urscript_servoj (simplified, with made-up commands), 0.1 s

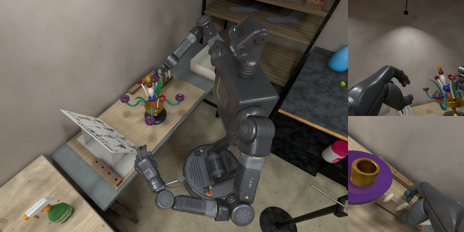R joints 28 93 -55 123 36 -64 97, 344 -481 940, 1 0 -100, 70 -71 0, 30, tips 15 24 124, 24 69 126, 6 70 125, -10 40 66, -21 39 60. L joints 19 44 -13 97 140 -52 -57, 452 169 1115, 10 -92 -38, -46 30 -84, 26, tips 15 -26 124, 24 -67 125, 7 -68 125, -10 -40 66, -21 -39 60. Torso joints 375. Base. Camera 349 559 1876, -5 -59 -80, -99 14 -4
right: servoj([0.4814, 1.6288, -0.9592, 2.1449, 0.6201, -1.1154, 1.6999])
right: rq_move(175)
right: set_thumb([0.015, 0.024, 0.124])
right: set_index([0.024, 0.069, 0.126])
right: set_middle([0.006, 0.070, 0.125])
right: set_ring([-0.010, 0.040, 0.066])
right: set_little([-0.021, 0.039, 0.060])
left: servoj([0.3300, 0.7604, -0.2315, 1.6955, 2.4517, -0.9065, -0.9936])
left: rq_move(186)
left: set_thumb([0.015, -0.026, 0.124])
left: set_index([0.024, -0.067, 0.125])
left: set_middle([0.007, -0.068, 0.125])
left: set_ring([-0.010, -0.040, 0.066])
left: set_little([-0.021, -0.039, 0.060])
set_torso([0.375])
set_base([0.000, 0.000, 0.0000])

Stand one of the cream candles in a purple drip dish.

right: servoj([0.4738, 1.6183, -0.9663, 2.1373, 0.6031, -1.1111, 1.7087])
set_base([0.000, 0.000, -0.0001])
